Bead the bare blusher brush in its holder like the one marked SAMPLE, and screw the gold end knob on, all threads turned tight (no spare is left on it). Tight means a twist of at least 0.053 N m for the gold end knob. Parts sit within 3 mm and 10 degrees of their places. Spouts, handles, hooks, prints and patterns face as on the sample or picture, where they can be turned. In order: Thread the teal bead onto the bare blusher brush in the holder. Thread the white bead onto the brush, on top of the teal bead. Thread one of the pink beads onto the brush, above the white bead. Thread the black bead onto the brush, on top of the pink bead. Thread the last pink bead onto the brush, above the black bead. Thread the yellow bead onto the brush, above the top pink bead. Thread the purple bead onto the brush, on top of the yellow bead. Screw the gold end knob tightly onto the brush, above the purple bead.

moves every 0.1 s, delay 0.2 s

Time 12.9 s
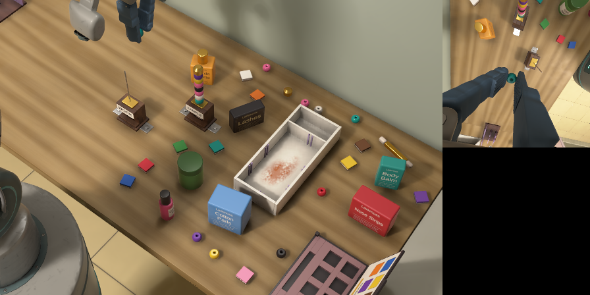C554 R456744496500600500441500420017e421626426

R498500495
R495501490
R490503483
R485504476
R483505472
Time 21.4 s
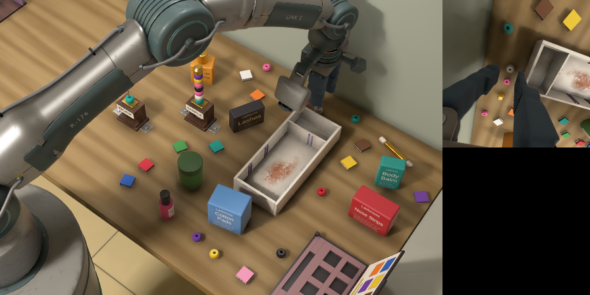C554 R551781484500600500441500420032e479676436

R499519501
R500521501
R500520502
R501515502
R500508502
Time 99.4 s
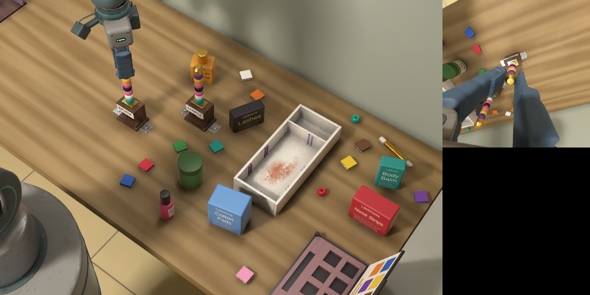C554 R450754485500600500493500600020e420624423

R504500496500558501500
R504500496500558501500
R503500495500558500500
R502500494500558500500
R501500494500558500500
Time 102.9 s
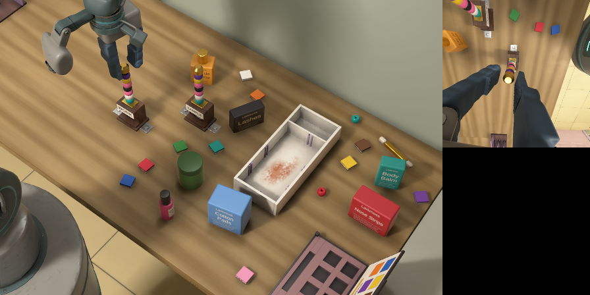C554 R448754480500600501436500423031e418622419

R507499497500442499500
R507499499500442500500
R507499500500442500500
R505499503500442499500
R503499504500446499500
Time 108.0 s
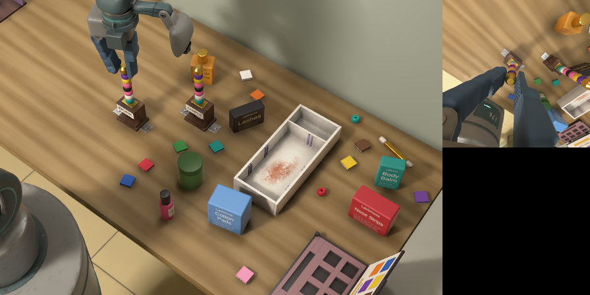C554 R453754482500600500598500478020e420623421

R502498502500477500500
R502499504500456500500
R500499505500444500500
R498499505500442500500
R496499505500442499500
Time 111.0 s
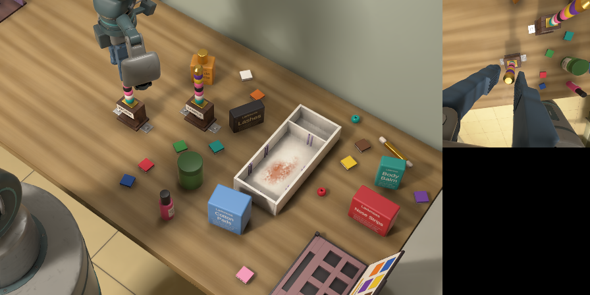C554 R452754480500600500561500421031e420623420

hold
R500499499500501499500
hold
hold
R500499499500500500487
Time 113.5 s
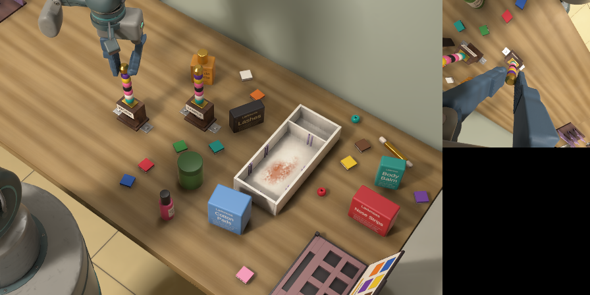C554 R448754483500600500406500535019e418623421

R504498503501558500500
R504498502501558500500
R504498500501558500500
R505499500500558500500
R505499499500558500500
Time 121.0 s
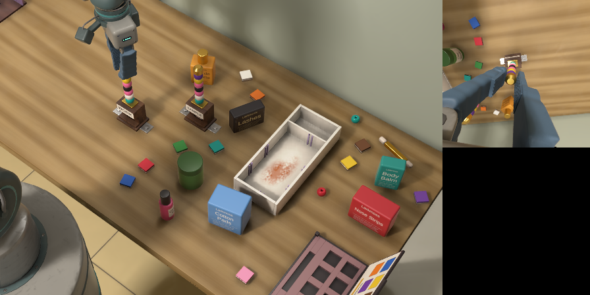C554 R450754485499600500473500596020e420624423

R504499498500558500500
R504499497500557500500
R504499496500558500500
R503499495500558500500
R502499494500558500500
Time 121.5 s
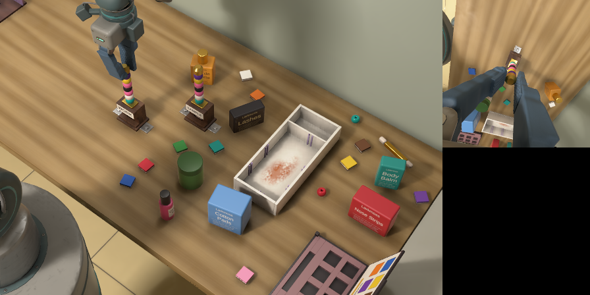C554 R452754484500600500569500573020e421624422

R501499494500558500500
R500499494500558501500
R500498495500545501500
R499498497500523501500
hold
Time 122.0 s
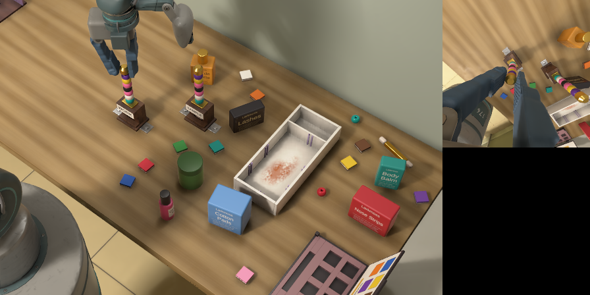C554 R453754482500600500599500484020e421624421

R499499499500501500500
hold
hold
hold
R501498499500500501511
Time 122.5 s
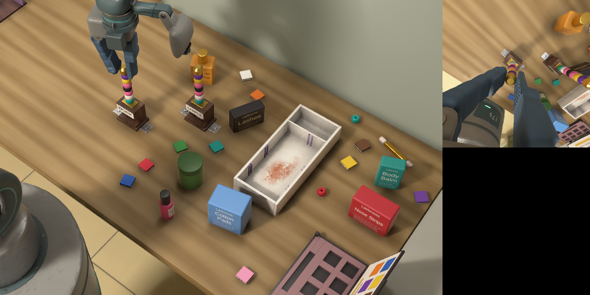C554 R453755482500600500597500478020e420624421

R502498499500496501500
R502498502500477500500
R502499504500456500500
R500499506500444500500
R498500505500442500500
R496499505500442499500
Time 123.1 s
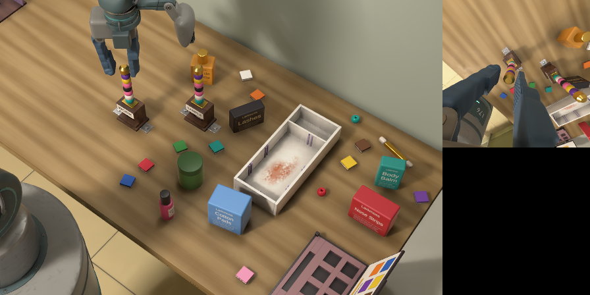C554 R454754483500600500598500518031e421624422

R494499504500442500500
R494498503500442500500
R494499501501442500500
R493499500501442500500
R492499498500442500500
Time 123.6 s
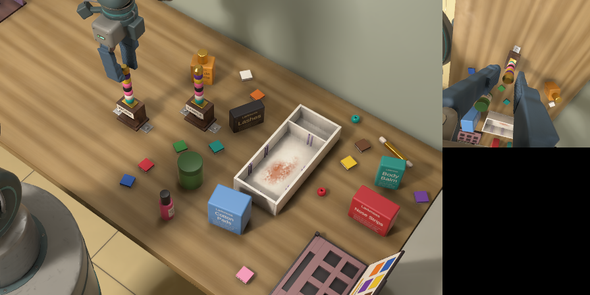C554 R452754486500600499534500594031e420625424

R493498498500442500500
R494498496500442500500
R495499495500442500500
R495499493500442500500
R496499493500442500500
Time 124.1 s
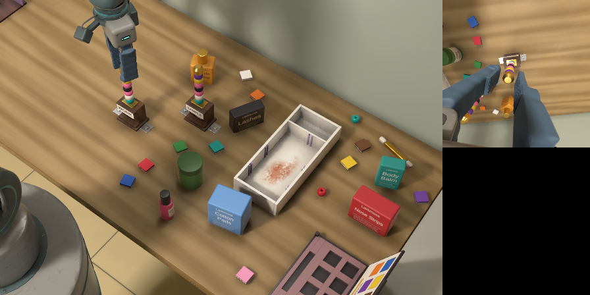C554 R448754485500600500436500577031e419624422

R498499492500442500500
R499499492499442500500
R501499492499443500500
R502499492500443500500
R503499492500442500500
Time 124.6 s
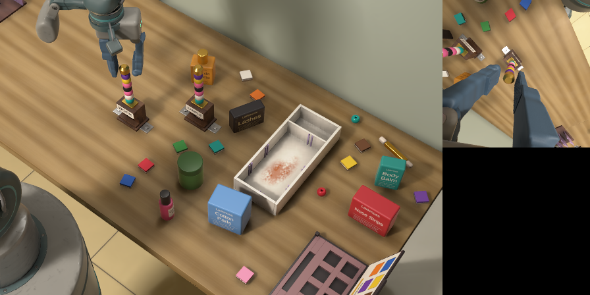C554 R447754482500600500401500484031e418623420

R504499494500442499500
R506499495500442499500
R506499496500442499500
R507498497500442500500
R507498499500442499500
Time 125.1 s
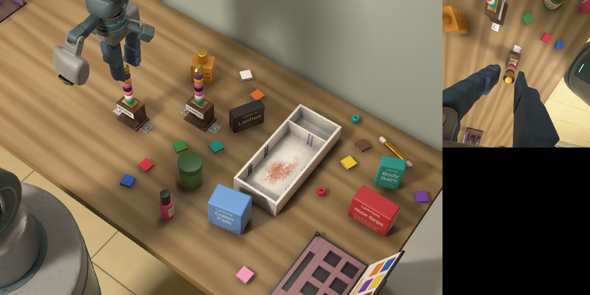C554 R449754479500600500462500407031e419622419

R507499501500442499500
R505499503500442499500
R503499504500446499500
R501499502500465499500
R500499500500486500500
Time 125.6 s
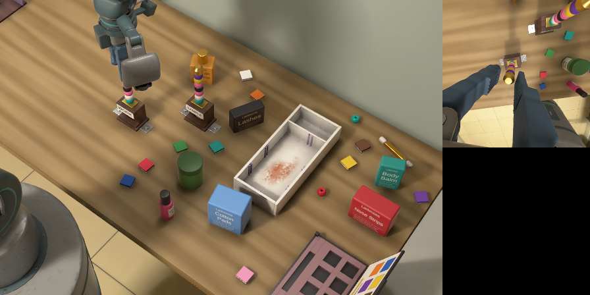C554 R452754480499600500560501420031e420623420

hold
hold
R500499499500501500487
hold
hold
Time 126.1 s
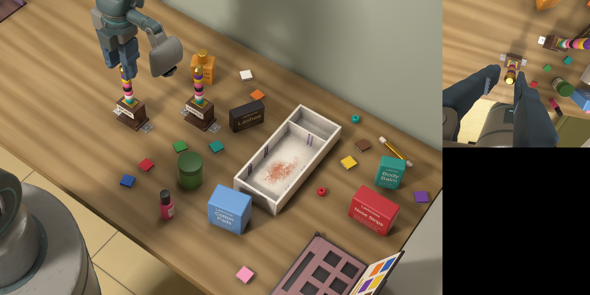C554 R452754480499600500576501435031e420623420

hold
R499498499500503500497
R497499498500523500500
R495499498500544500500
R494499498501556500497
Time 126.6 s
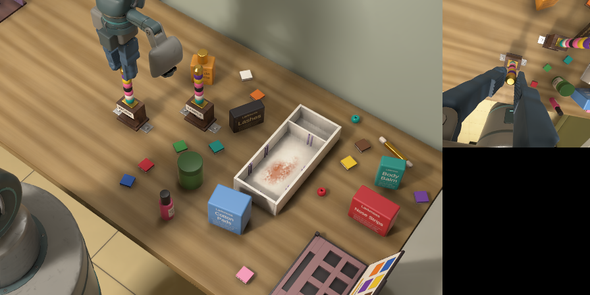C554 R452754480499600500573500431020e420623420

R494499498501558500500
R494499499501558500500
R495498500500558501500
R495498501501558501500
R496499502501558501500
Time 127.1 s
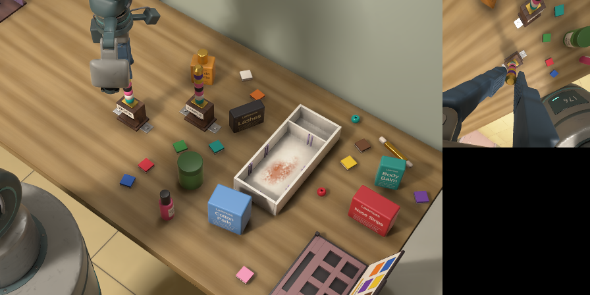C554 R450754480501600500483500401020e419623420

R496499503501558500500
R497499504501558500500
R498499504501558500500
R499499504501558500500
R500499504501558500500
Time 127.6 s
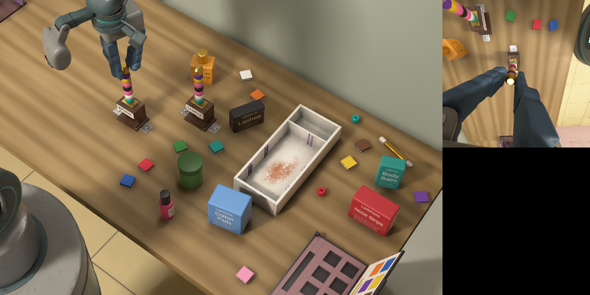C554 R448754482500600500406500465020e418623421

R501499504501558500500
R502498503501558500500
R503498503501558500500
R504499502501557500500
R504499501501557500500
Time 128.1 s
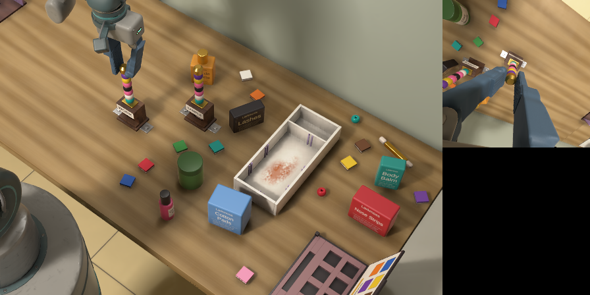C554 R448754484500600500422500563020e419624422

R504499500500558501500
R504499500500558501500
R505499499500558500500
R505498497500558499500
R504498496501558500500
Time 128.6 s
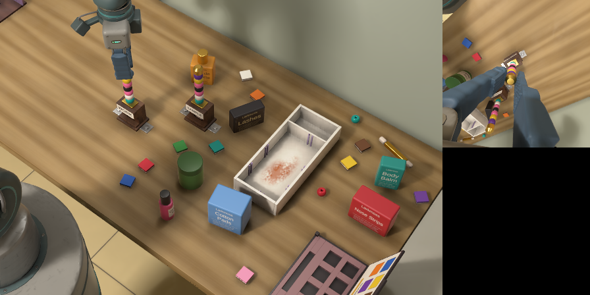C554 R451755485499600500513500599019e420624423

R503499495501558500500
R503499495500558500500
R502499495499558500500
R501499494500558500500
R500499494500554500500
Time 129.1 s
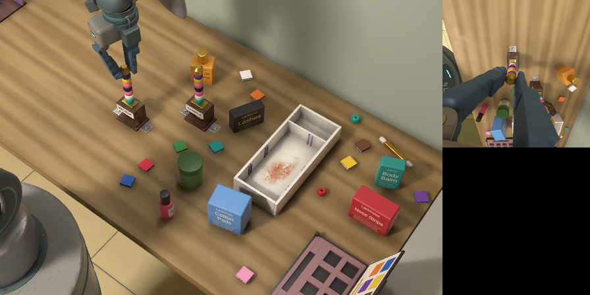C554 R453755483500600500592500539019e421624422

R499499495500535500500
hold
hold
hold
R500498499500500500512
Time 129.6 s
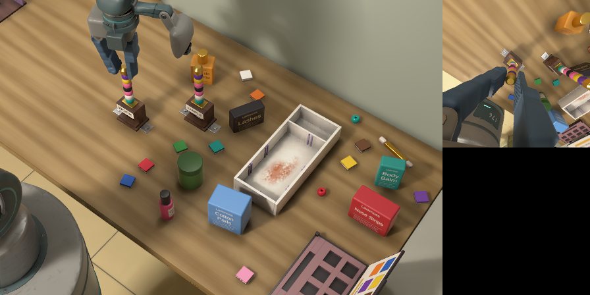C554 R453755482500600500598500478019e421624421

R501498500500496500500
R502499502500477500500
R502499504500456500500
R500499505500444500500
R498499505500442500500
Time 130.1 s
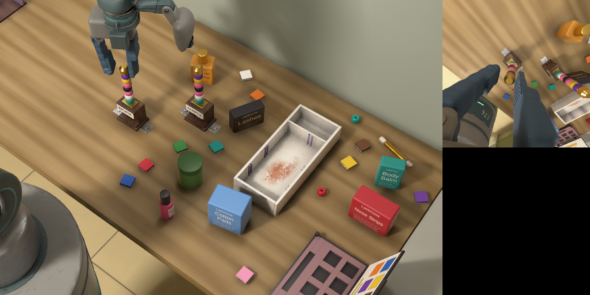C554 R454755483500600500600500509032e421624422

R496499505500442500500
R495499505500442500500
R494498503500442500500
R493499501500442500500
R493499499500442500500
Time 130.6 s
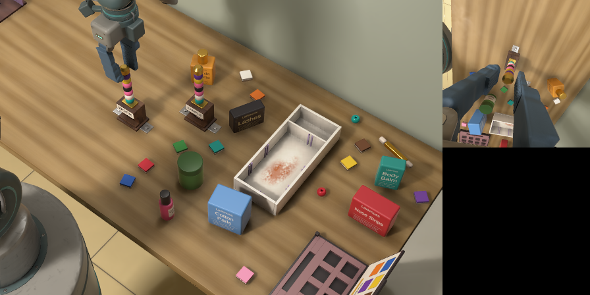C554 R452755486500600500543500590032e421625424

R493499499500442500500
R493498498500442500500
R494498496500442500500
R495499494500442500500
R495499493500442500500
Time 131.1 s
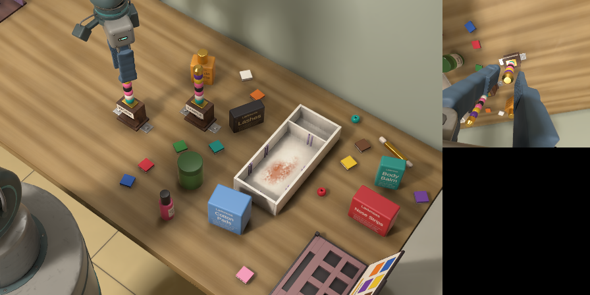C554 R448754485500600500444500583032e419624423

R496499493500443500500
R498499493500443500500
R500499492499442500500
R500499492499442500500
R502499492500442500500
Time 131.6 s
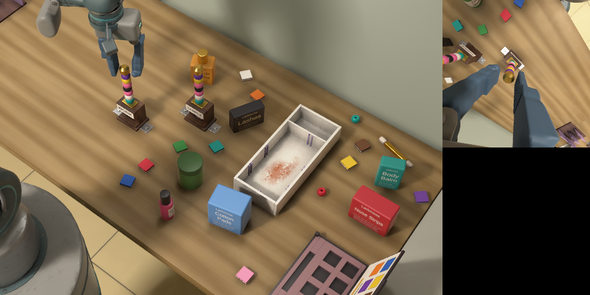C554 R447755482500600500400500495032e418623421

R503499493500442500500
R505499494500442500500
R505499495499442499500
R506499496499442499500
R507499497500442499500
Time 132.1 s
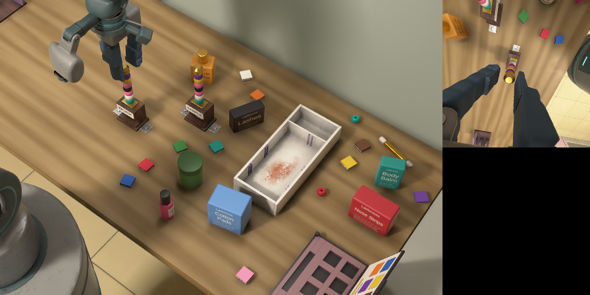C554 R449755479500600500453500412032e419623419

R507499498500442500500
R506499500500442500500
R505498503500442499500
R504498504500446499500
R502499502500465499500
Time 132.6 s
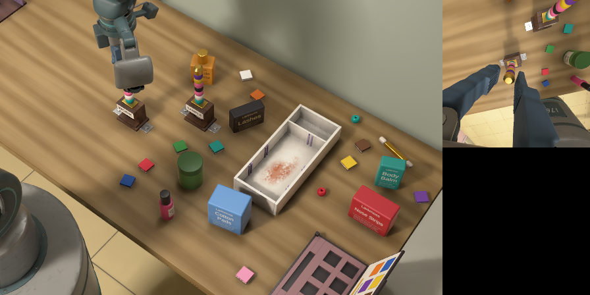C554 R452755480499600500552500415032e420623420

R500499500
hold
hold
R500499499500500500485
hold
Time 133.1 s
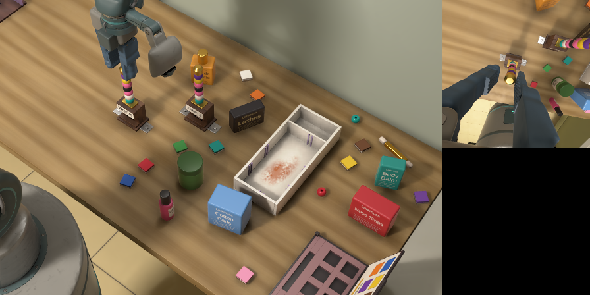C554 R452755480500600500576500435032e420623420

hold
hold
R499499499500504500500
R497499499500523500500
R495499498501544500496
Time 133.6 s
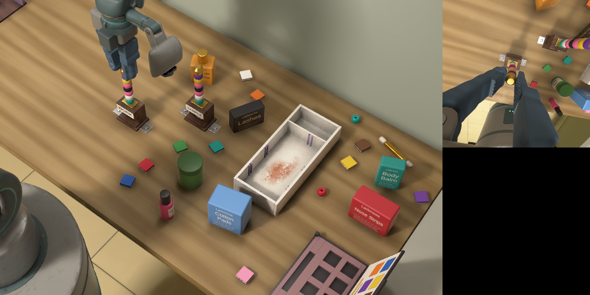C554 R453755480500600500575500434019e420623421

R494499497501556500500
R494499498501558501500
R494499499501558501500
R495499500501558501500
R495499501501558501500
